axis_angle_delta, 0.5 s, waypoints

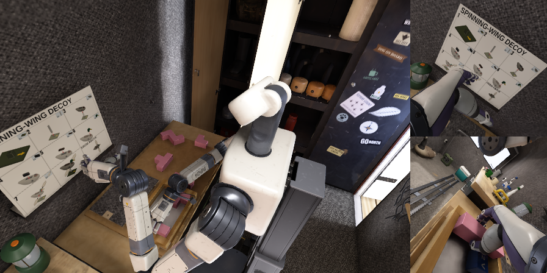R 373 114 832, 19 29 -94, -1 96 29, 37, tips 14 18 125, 24 70 125, 6 71 125, -10 43 56, -22 42 51. L 559 135 1221, 60 -72 -36, -77 -64 -3, 96, tips 15 12 123, 21 -106 124, 4 -106 125, -13 -107 122, -28 -104 102. Base. Camera 16 535 1841, 27 -71 -65, -91 -41 7

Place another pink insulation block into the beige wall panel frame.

right position: 0.0 0.0 -0.4; gripper: 2.3; thumb: 0.0 1.4 -0.3; index: -0.1 -0.7 -0.1; middle: 0.0 -0.6 -0.2; ring: 0.0 -0.1 0.0; little: 0.0 0.0 0.0
left position: 0.0 0.0 -0.1
base: 0.0 0.0 0.0
